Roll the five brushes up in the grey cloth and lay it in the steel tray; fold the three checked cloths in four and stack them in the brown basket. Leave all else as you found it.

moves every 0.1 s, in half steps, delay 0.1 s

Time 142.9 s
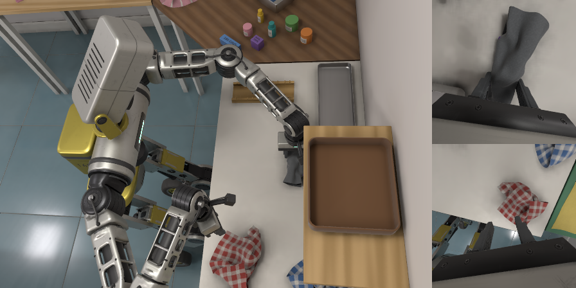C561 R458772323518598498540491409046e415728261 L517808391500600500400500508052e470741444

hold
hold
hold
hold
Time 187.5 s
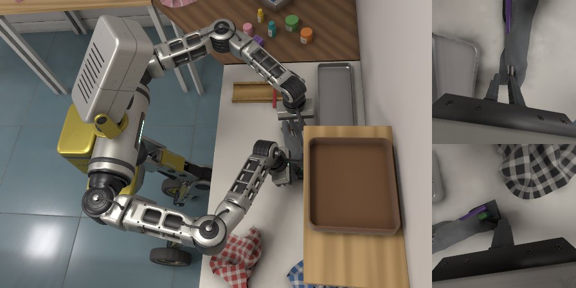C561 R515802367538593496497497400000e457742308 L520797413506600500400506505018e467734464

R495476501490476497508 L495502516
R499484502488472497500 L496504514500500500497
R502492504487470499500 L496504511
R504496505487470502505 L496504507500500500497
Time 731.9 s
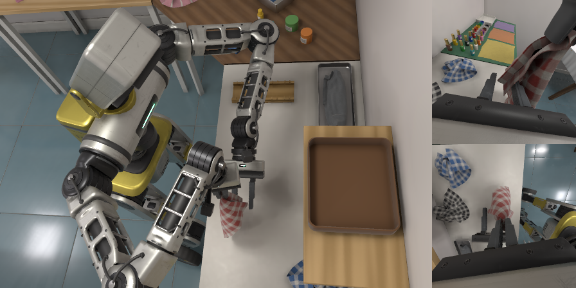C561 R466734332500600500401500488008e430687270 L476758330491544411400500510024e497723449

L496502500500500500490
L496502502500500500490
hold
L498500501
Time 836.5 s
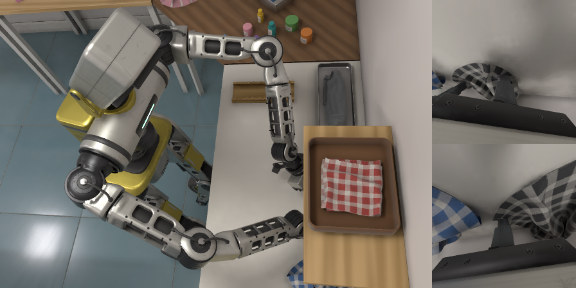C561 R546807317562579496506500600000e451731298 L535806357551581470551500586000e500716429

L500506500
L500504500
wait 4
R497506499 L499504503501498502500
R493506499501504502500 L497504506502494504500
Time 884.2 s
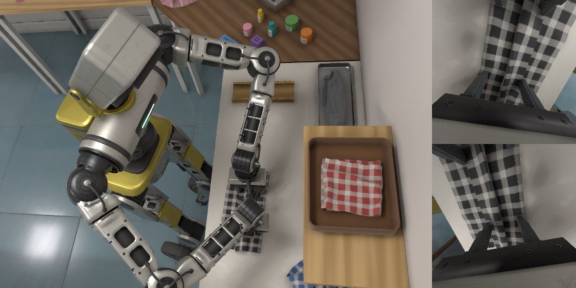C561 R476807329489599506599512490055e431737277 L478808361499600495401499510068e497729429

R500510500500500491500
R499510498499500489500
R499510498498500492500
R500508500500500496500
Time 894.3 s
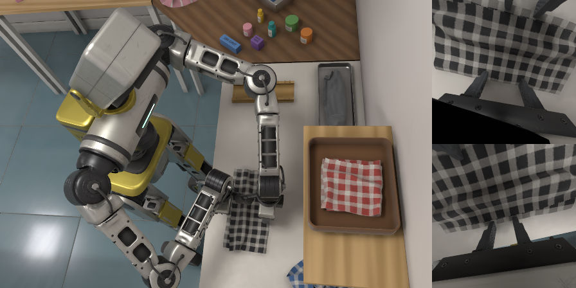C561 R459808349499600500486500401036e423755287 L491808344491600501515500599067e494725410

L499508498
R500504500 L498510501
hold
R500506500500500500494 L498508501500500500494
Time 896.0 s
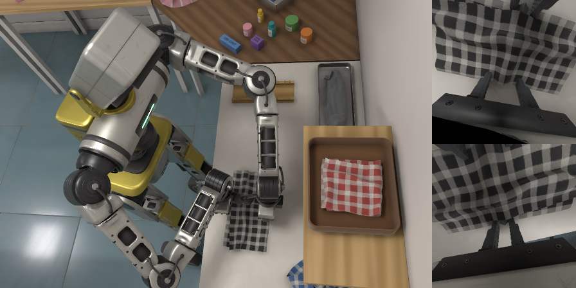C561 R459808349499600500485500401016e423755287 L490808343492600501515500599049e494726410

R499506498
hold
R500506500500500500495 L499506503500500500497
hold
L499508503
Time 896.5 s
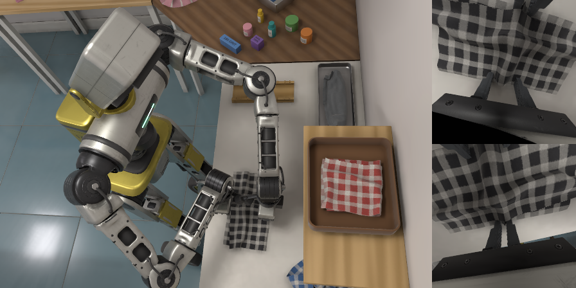C561 R459808349499600500485500401012e422755287 L490808343492600501515500599046e494726410

hold
R499506498500500500497 L498508501501500502495
hold
hold
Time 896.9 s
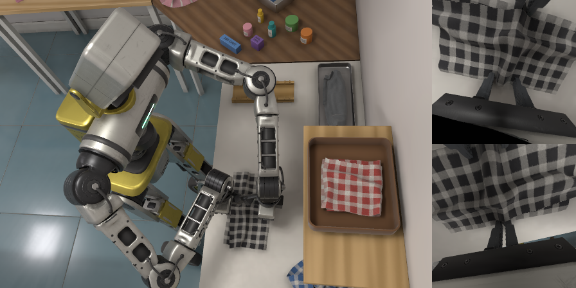C561 R459808349499600500485500401008e422755287 L490808343492600501515500599041e493726409

R499508498
R499508498499500503495 L499508503500500500496
hold
R500506500
hold
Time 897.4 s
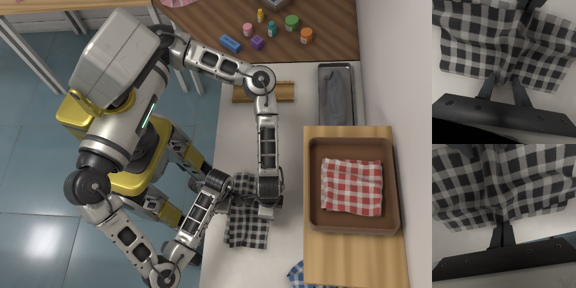C561 R459808349499600500485500401002e423755287 L490808343492600501515500599037e494726410

L499508503501500502495
hold
hold
hold
L500508500500500500496
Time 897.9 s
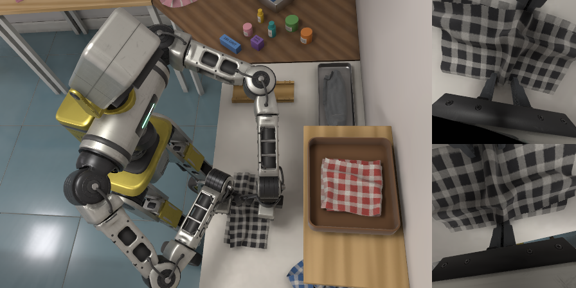C561 R459808349499600500485500401002e423755287 L490808343492600501515500599032e494726410

hold
hold
R499508498
L499508503501500502496
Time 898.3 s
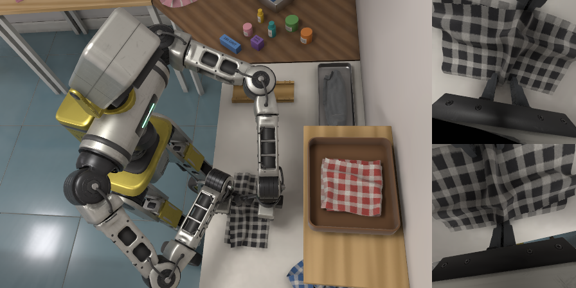C561 R459808349499600500485500401002e423755287 L490808343492600501515500599028e493726409

R500506500
hold
hold
L499508503500500500495
hold
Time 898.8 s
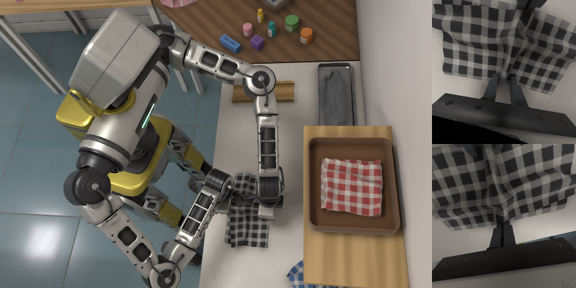C561 R459808349498600500485500401002e423755287 L490808343492600501515500599025e493726409

hold
L501508502501498502500
L501510502501498502496
hold
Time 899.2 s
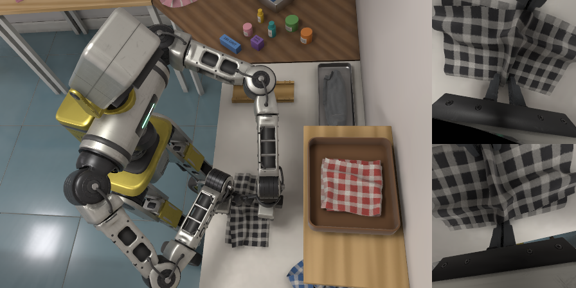C561 R459808349498600500485500401002e423755287 L490808343492600501515500599020e494726410

R499508498 L498508501
hold
L499508503501500502495
R500506500
hold
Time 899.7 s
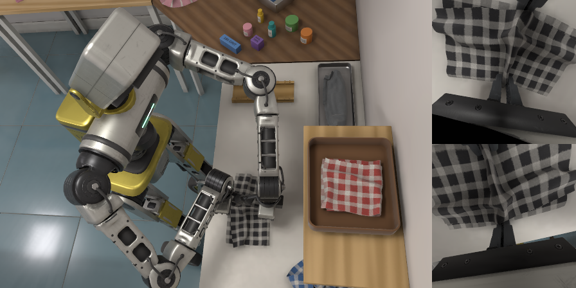C561 R459808349499600500485500401002e423755287 L490808343492600501515500599011e493726410

L499508503500500500500
L499508503500500500497
hold
hold
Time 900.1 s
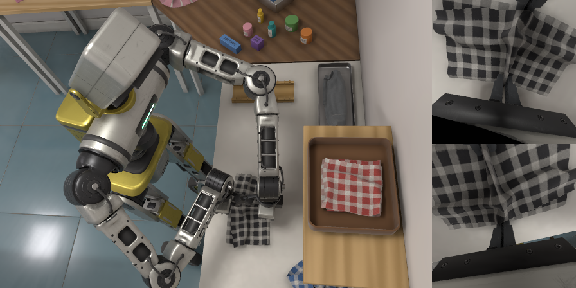C561 R459808349498600500485500401002e423755287 L490808343492600501515501599007e494726410

hold
L500510500501500502495
hold
R499508498 L499508503
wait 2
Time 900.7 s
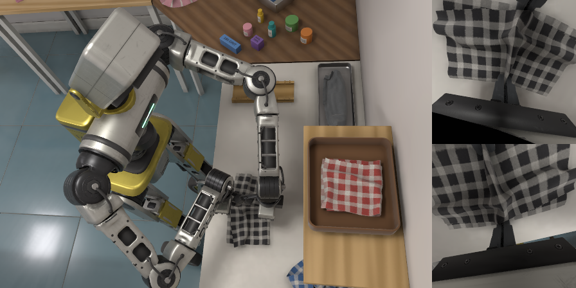C561 R459808349499600500485500401002e423755287 L490808343491600501515501599004e493726410

R500506500
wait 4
R499504498 L499506503
R499500498 L499502503
R499492498 L498498501
R500484500 L498490501500502500500
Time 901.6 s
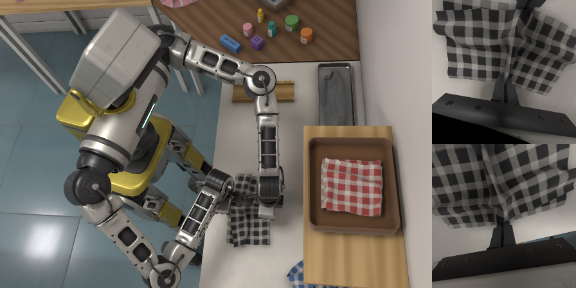C561 R459808349498600500485500401002e423755287 L490808344491600501515500599004e494726410

R500478500502502499500 L498482501500502500500
R500474500 L499476503
R499470498500500500500 L498474501
R497468499498498501500 L496474502502498499500
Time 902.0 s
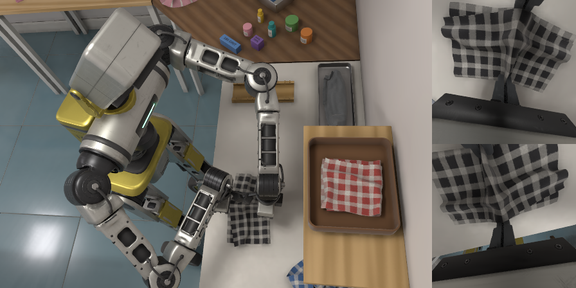C561 R459803349499600501484501401002e423754286 L490804344491600501515500599004e495724411

R495468498500496500500 L496474505502496499500
R495470498500494500500 L496474505501494502500
R494470497500492500500 L496474505501494502500
R495470498500492500500e516478487 L494474506500494500500
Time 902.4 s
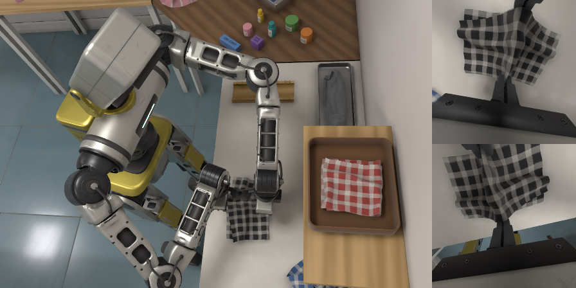C561 R458795348499600501489500401002e425752285 L489797345491600502512500599004e496720413

R494470497500494500500e521468484 L492472506500492500500
R494472497501492502500e516472487 L492472506500492500500
R491472496501490502500e516468487 L492474506500490500500
R491472496500488500500e518466486 L491474509500488500500
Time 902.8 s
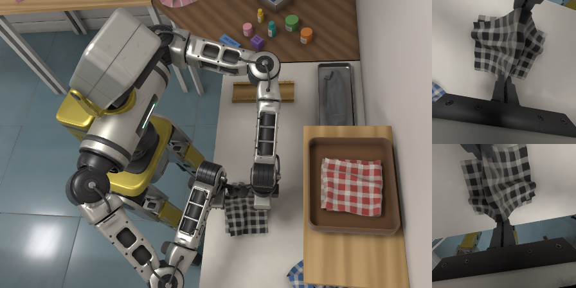C561 R456788347498600501495501400002e429745282 L487791346491600501505500600004e498717415

R491472496500486500500e512472489 L492474511500486500500
R491474496500486500500e512470489 L490474512500486500500
R491474496500484500500e512468489 L488474511502484499500
R490474494500484500500e511470490 L489474513502484499500
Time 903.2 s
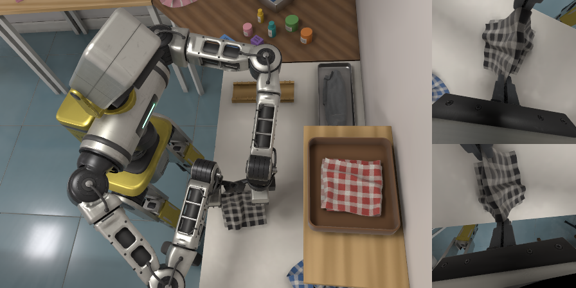C561 R454782346499600500506500400002e431739279 L485785349492600500494499600004e499714418

R492476493498482501500e509476491 L490476512500484500500
R494478494498482501500 L491478514500482500500
R497480495500482500500 L493480513500480500500
R499482494501480502500 L493482513500478500500e504486516
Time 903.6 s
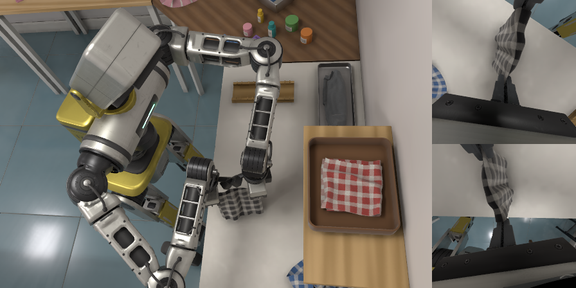C561 R453778345498600500518500402002e433735278 L483781351492600499483500598004e500712421

R503484492500478500500e506472490 L496484514500478500500e504484516
R505484493500478500500e509462486 L497484515500478500500
R505484493500478500500e506470490 L497486515501478502500
R505484493500478500500e501482493 L499484514501478502500
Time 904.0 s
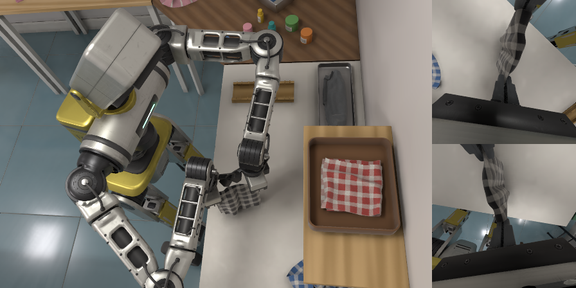C561 R454774343498600499536500407002e434728275 L482777355492600498465500593004e501708425

R504486491500478500500e499486494 L496484514499478503500
R506484490500478500500 L498484513498478501500
R507482492500478500500 L497484511500478500500
R509482491500480500500 L497482511501478502500
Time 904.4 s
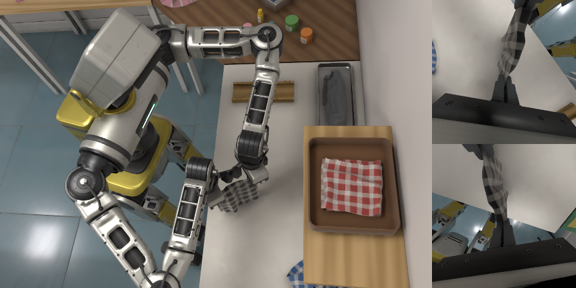C561 R455771342499600499549500413002e434726274 L482774357492600496451500587004e501707429

R509484491500480500500 L494482510499478503500
R509482491500478500500 L496482509499478503500
R509482491500478500500 L497482508498480501500
R511482490500480500500 L497482508498480501500
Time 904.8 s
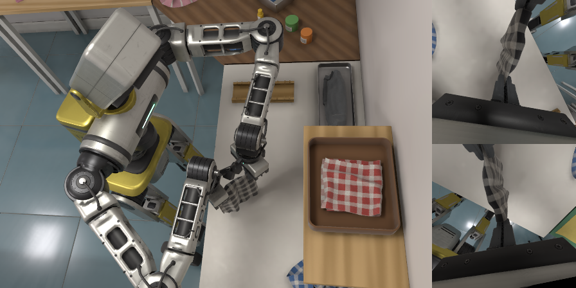C561 R457766340499600499564500423002e434722273 L481769360492599494436500577004e501705433

R510484493500484500500 L497484506499482503500
R506488494500486500500 L497488506499486503500
R504494495500490500500 L497492504498492501500
R503496496500494500500 L499496503500494500500
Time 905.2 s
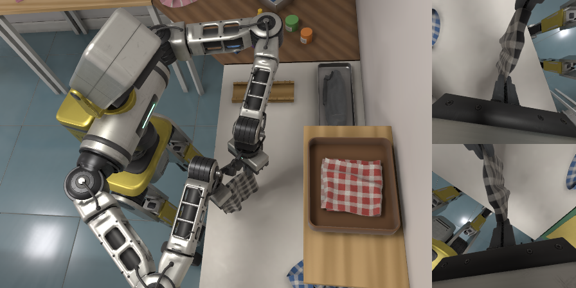C561 R458764338499600499571500430002e434720272 L480767361491599492429500570004e501704435

hold
L500500500
hold
hold
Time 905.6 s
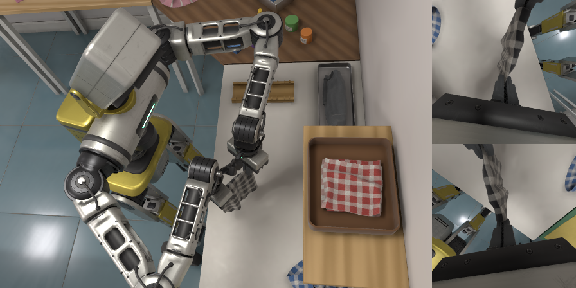C561 R458763338499600499572500431002e433720272 L480766361491599492428499569004e501704435

hold
hold
hold
hold
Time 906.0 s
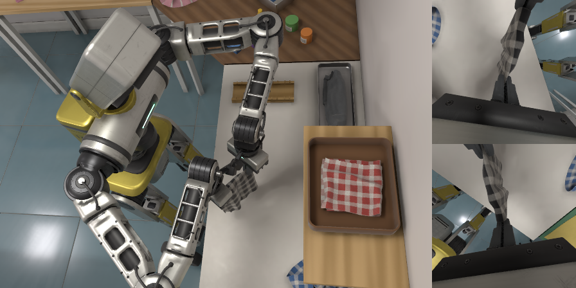C561 R458763338499600499572500431002e433720272 L480766361491599492428499569004e501704435

hold
hold
hold
hold
R502494499500498500500 L500494500498498501500
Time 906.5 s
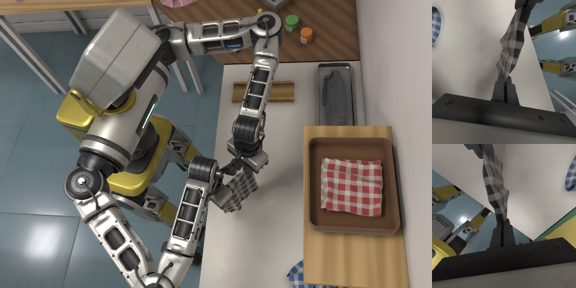C561 R458763338499600499572500431002e433720272 L480766361491599492428499569004e501704435

R504486498500496500500 L500488500498496501500
R507478496500492500500 L500478500500492500500
R509470495500488500500e505468497 L498468501500490500500
R511460494500486500500e506448494 L499460503498486501500
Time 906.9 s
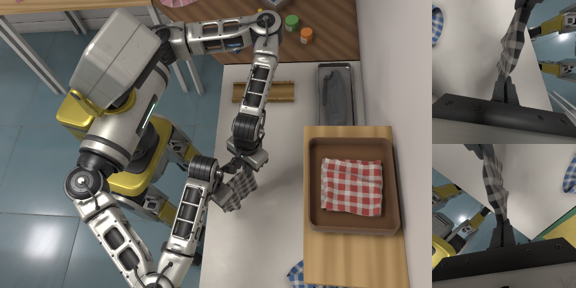C561 R459760337499600499575500433002e434718272 L480764361491599491426500567004e501703436

R512452493500486500500e505450497 L499452503498484501500e498470510
R515446490498484501500e504448498 L500446500498482501500
R517446489498482501500e502448499 L502446499498482501500e497482504
R517446489500484500500e500460500 L502446499500484500500e496472502
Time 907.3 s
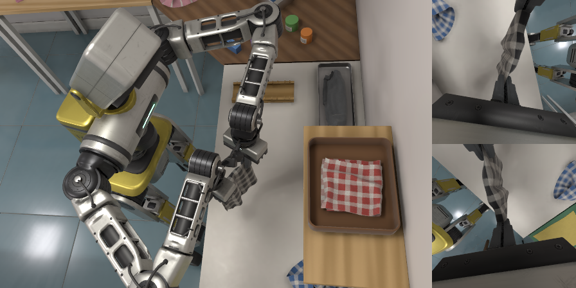C561 R462750336499600499582500442002e435707271 L480753361492599489418500558004e501697438

R518446491499486498500e498458501 L505446497500486500500e496464500
R519446488499486498500e496450500 L506446494497486499500e495470498
R520448487499486498500e496456502 L506448494497486499500e494472501
R521446489499488498500e492450502 L508446494499486498500
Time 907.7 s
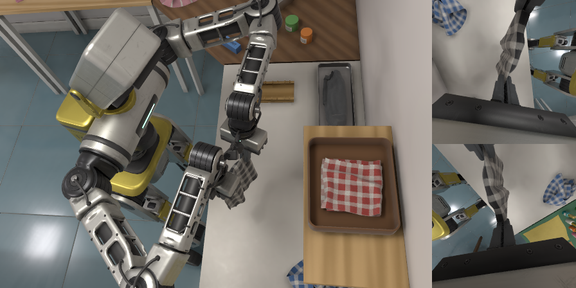C561 R466738333500600498588499452002e435697271 L481742360494599487413501548004e500691438

R521446489499488498500e494452506 L509446491500488500500
R520446487499488498500e494460506 L509446491500488500500
R520448487499488498500e492458506 L508448494497488499500
R520448487499488498500e490456507 L508448494497488499500
